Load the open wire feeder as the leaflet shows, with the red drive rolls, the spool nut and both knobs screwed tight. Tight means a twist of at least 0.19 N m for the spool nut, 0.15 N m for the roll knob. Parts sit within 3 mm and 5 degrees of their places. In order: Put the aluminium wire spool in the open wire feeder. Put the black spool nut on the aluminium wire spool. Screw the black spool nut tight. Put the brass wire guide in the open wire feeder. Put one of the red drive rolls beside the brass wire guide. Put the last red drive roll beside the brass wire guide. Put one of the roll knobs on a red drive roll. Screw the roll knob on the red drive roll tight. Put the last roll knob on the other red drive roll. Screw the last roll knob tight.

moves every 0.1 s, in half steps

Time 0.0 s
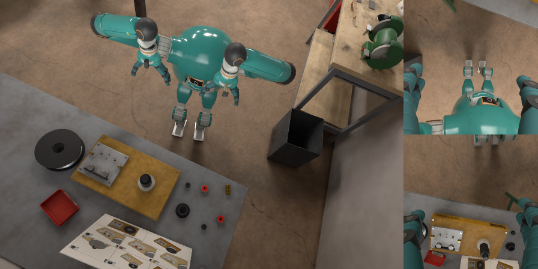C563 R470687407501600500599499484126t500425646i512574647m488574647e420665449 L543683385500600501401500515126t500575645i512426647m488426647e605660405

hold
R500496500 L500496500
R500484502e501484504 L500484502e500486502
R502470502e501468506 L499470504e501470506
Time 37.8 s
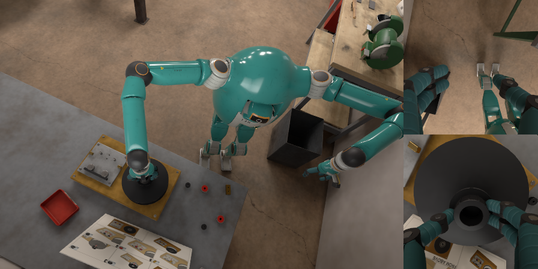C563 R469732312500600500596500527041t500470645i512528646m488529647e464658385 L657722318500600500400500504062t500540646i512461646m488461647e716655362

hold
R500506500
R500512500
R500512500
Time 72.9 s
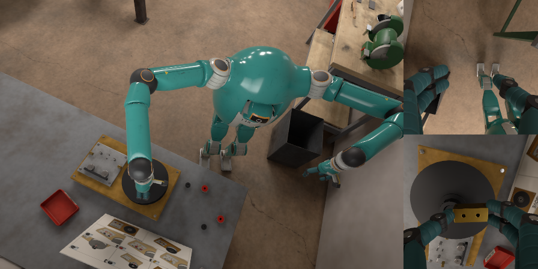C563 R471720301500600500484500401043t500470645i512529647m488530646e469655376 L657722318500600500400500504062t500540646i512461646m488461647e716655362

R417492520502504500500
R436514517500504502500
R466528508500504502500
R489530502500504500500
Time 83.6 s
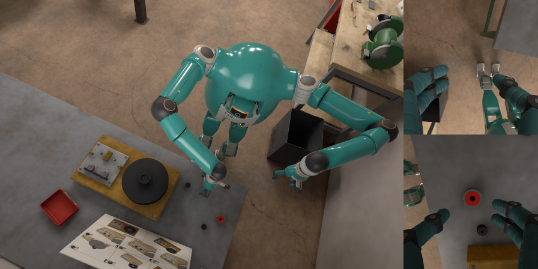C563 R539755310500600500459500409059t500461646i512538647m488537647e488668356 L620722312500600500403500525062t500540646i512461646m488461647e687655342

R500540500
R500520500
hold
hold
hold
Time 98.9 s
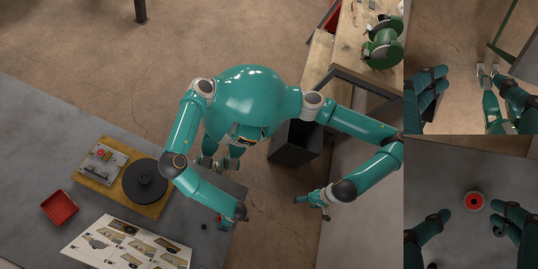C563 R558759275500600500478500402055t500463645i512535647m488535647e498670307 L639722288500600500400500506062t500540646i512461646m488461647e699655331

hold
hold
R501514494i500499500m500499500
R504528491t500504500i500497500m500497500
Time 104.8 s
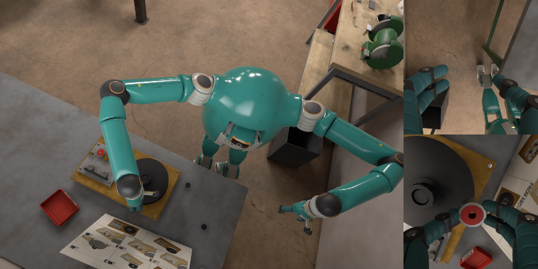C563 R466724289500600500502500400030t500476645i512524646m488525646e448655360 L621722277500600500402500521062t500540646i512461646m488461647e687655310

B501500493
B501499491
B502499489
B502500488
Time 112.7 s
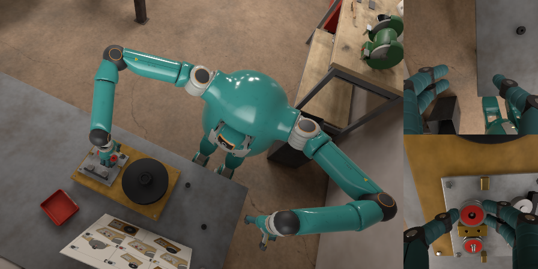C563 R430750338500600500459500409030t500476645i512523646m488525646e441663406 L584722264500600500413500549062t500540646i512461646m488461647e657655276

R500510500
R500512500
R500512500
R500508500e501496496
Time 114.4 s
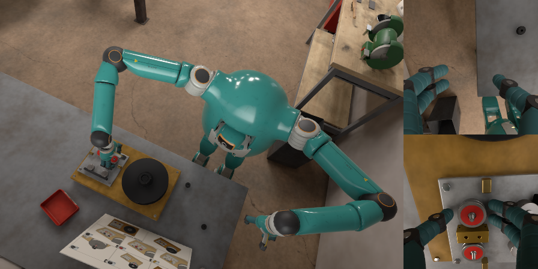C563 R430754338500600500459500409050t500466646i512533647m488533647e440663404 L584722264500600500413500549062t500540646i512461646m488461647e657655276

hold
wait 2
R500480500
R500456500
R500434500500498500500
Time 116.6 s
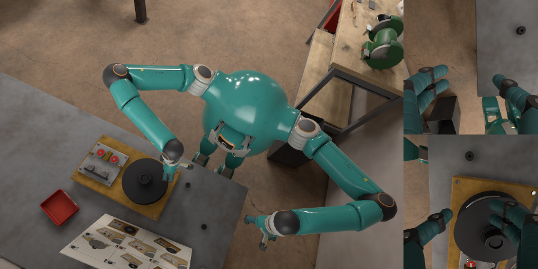C563 R499726318500600500477500403050t500466646i512533647m488533647e450651371 L584722264500600500413500549062t500540646i512461646m488461647e657655276

R564568481500492500500
R538588491500494498500e518540446
R517596497498494498500
R504590499498494498500
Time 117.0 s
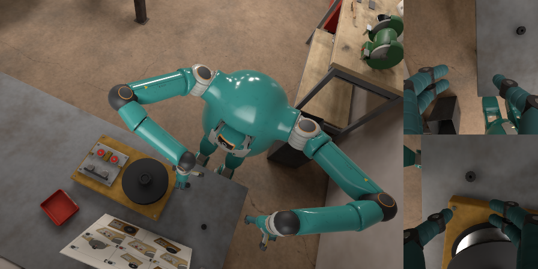C563 R509744315500600500482500402050t500466646i512534647m488533647e454659357 L584722263500600500413500549062t500540646i512461646m488461647e657655276

R502578500498494500500
R500558500498492500500
R500538500500494500500
R500520500500496500500
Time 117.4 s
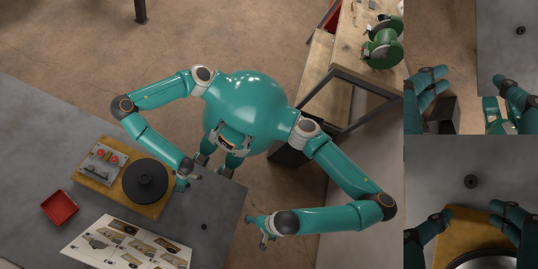C563 R509758315500600500487500401050t500466646i512533647m488533647e455668354 L584722264500600500413500549062t500540646i512461646m488461647e657655276

hold
hold
R514502498t500505500i500496500m500496500
R531506497i500495500m500495500
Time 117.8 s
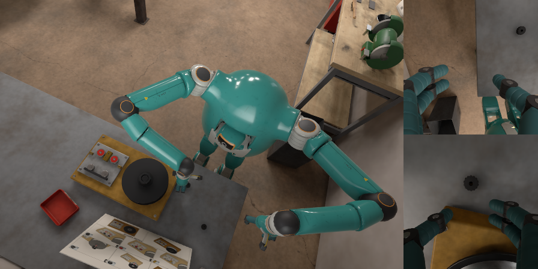C563 R510758315500600500488500401049t500467646i512533647m488533647e455669353 L584722264500600500413500549062t500540646i512461646m488461647e657655276

R540516495t500505500i500495500m500495500e524508468
R540524495t500504500i500495500m500495500
R525532496t500506498i500496499m500496499
R510536500t500501500i500498500m500498500
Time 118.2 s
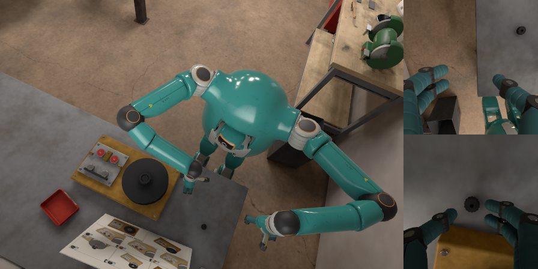C563 R518764314500600500488500401036t500473645i512527646m488527646e460672347 L584722263500600500413500549062t500540646i512461646m488461647e657655276

R502530500
R500520500
R500512500
hold
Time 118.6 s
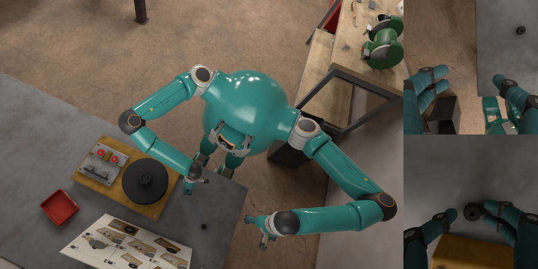C563 R518769314500600500488500401036t500473646i512526647m488526647e461676346 L584722264500600500413500549062t500540646i512461646m488461647e657655276

hold
hold
Rt500506500i500495500m500495500
hold
Rt500506500i500495500m500495500
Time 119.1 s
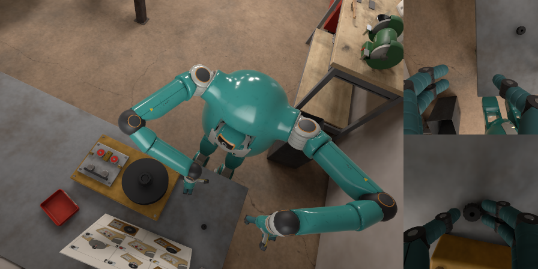C563 R518769314500600500488500401027t500478646i512522647m488522647e461676346 L584722264500600500413500549062t500540646i512461646m488461647e657655276

Rt500506500i500495500m500495500
Rt500505500i500495500m500495500
Rt500506500i500495500m500495500
Rt500501500i500495500m500498500
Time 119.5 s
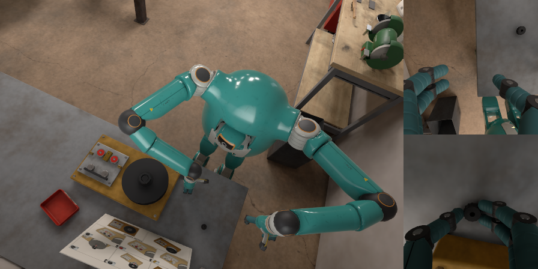C563 R518769314500600500488500401019t500482646i512518647m488518647e461676346 L584722264500600500413500549062t500540646i512461646m488461647e657655276

Rt500506498i500496499m500496499
Rt500515493i500490496m500489496
Rt500522489i500485493m500484493
R500488500t500517492i500488495m500487495
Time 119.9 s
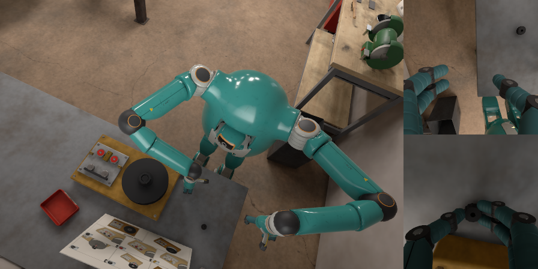C563 R518768314500600500488500401015t500484645i512517646m488517646e461676346 L584722264500600500413500549062t500540646i512461646m488461647e657655276

R500468500i500487495m500486495
R500444500500492500500
R500424500500478500500
R500408500500466500500e497436516
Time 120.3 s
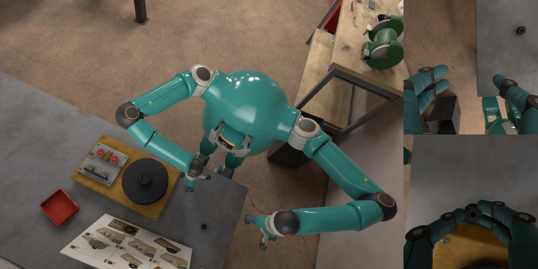C563 R518754314500600499499499400015t500484645i512517646m488517646e459669348 L584722264500600500413500549062t500540646i512461646m488461647e657655276

R498398500502458500500e498430520
R498394500502456500500t500517493m500485494
R498392500500456500500t500520491i500485494m500483493
R487396502500454500500t500522490i500483493m500481492
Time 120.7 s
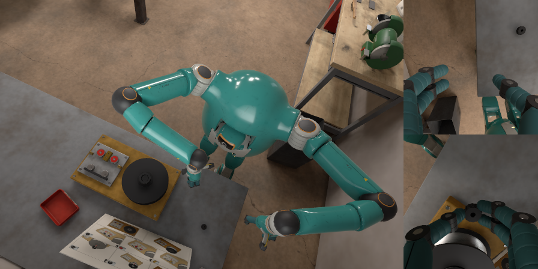C563 R518730314500600499533499405015t500485645i512517646m488517646e459655354 L584722264500600500413500549062t500540646i512461646m488461647e657655276

R468404509502454500500t500523489i500482493m500480492
R442428516502454500500
R417466524500456500500e458496578
R402496527500454500500e454508587
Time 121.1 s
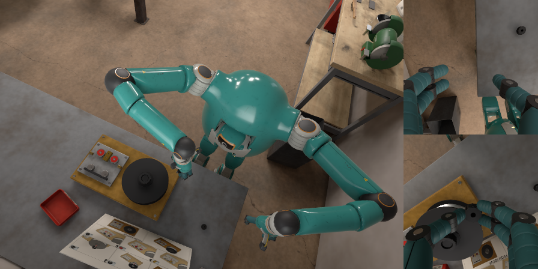C563 R503718318500600499563499422015t500485645i512516646m488517646e452649368 L584722264500600500413500549062t500540646i512461646m488461647e657655276

R397514529500454500500e458520586
R397520529500454500500e465522585
R399524531502454500500e474518579
R399522529500454502500
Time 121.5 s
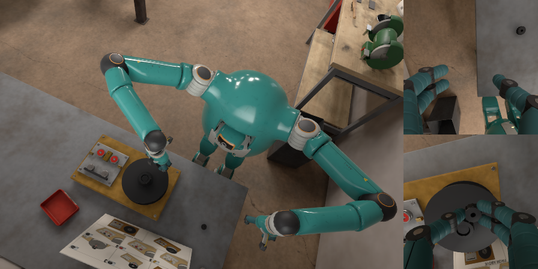C563 R480722325501600500586499449015t500485645i512516646m488517646e444654387 L584722264500600500413500549062t500540646i512461646m488461647e657655276

R397522529500454502500
R397522529500454500500
R399522529500454500500
R399522529500454502500
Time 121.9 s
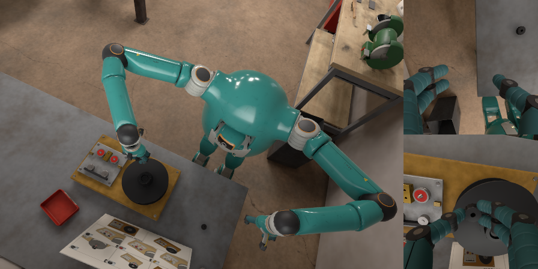C563 R458727332501600500598499481015t500485645i512516646m488517646e442657402 L584722264500600500413500549062t500540646i512461646m488461647e657655276

R399522529500454502500
R399522529500454500500
R397522529500454500500
R397524531500454502500e501502518
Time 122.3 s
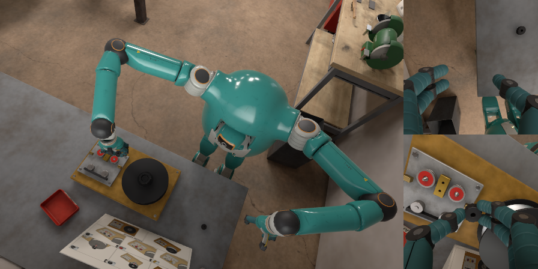C563 R435732339501600500599499516015t500485645i512516646m488517646e442660411 L584722264500600500413500549062t500540646i512461646m488461647e657655276

R399524529500454502500
R406524526498454502500
R419528524500454500500
R442530516500452500500
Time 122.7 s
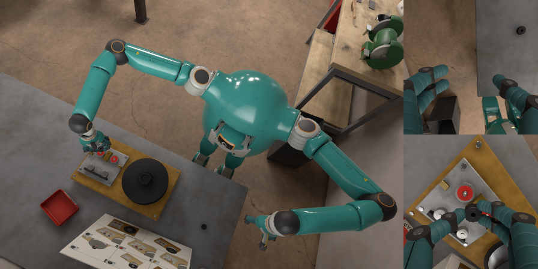C563 R415738345501600500587499549015t500485645i512516646m488517646e441662412 L584722264500600500413500549062t500540646i512461646m488461647e657655276

R472530507500454502500
R489524502500464502500
hold
R500502500
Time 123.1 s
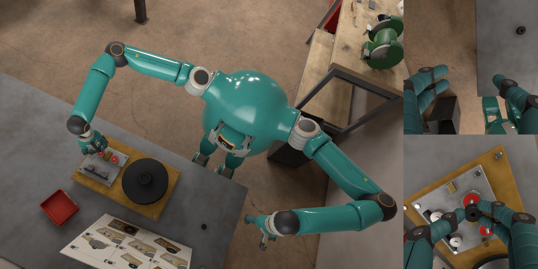C563 R413742345500600500576500566015t500485645i512516646m488517646e441664411 L584722264500600500413500549062t500540646i512461646m488461647e657655276

hold
hold
R500506500
R498514502
R498514502
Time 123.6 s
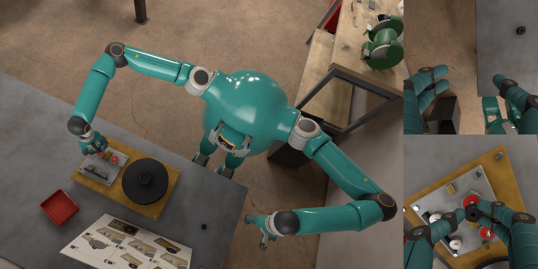C563 R413744346500600500576500565015t500485645i512516646m488517646e441664411 L584722264500600500413500549062t500540646i512461646m488461647e657655276

R498510502
R498508500
R500506500
R502506498
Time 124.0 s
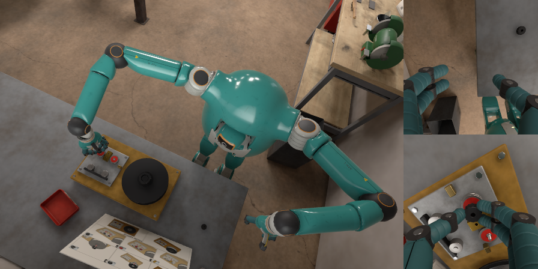C563 R413746346500600500576500565015t500485645i512516646m488517646e441665410 L584722264500600500413500549062t500540646i512461646m488461647e657655276

R502506498
R500506498
R500504500t500522490m500479491
hold
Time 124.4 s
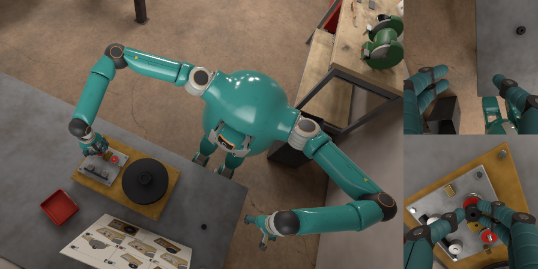C563 R413747345500600500576500565015t500485645i512516646m488517646e440665410 L584722264500600500413500549062t500540646i512461646m488461647e657655276

hold
hold
R500504500
R500508500
